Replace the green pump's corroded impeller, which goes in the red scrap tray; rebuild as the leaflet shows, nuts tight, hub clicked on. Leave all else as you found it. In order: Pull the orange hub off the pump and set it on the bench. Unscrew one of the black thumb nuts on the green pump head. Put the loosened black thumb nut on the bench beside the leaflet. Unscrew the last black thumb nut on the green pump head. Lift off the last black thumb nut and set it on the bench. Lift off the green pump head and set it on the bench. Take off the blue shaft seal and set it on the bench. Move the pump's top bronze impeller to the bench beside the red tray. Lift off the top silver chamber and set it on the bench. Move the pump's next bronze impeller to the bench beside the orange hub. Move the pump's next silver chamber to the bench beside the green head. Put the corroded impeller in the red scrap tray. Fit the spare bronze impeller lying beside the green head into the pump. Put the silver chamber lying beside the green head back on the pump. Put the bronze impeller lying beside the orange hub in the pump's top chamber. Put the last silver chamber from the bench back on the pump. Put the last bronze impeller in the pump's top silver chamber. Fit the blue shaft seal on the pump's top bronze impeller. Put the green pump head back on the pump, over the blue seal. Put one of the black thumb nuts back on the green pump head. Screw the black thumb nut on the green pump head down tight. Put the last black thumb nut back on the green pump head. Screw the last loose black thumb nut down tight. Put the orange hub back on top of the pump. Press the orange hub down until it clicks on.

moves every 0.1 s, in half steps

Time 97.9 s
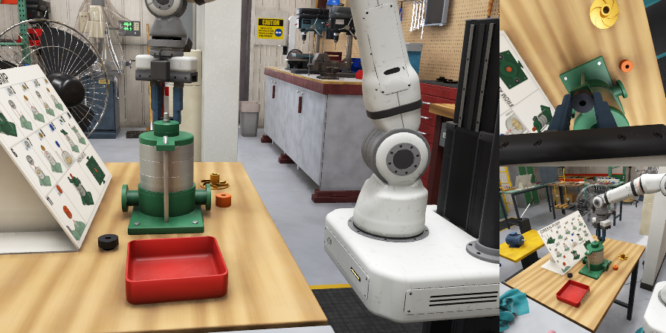C514 R459542481499600500600501492030e555456483

R504502502500380498500
R504502502500380498500
R504502502502380498500
R504502502502380498500
R504502500502380498500
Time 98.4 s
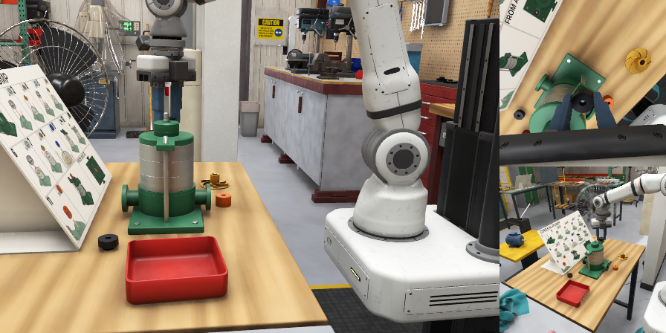C514 R459542481499600500558501582030e555456483

R502502500502380498500
R502502500502380500500
R502502500500380500500
R502502500500382500500
R502502500500382500500
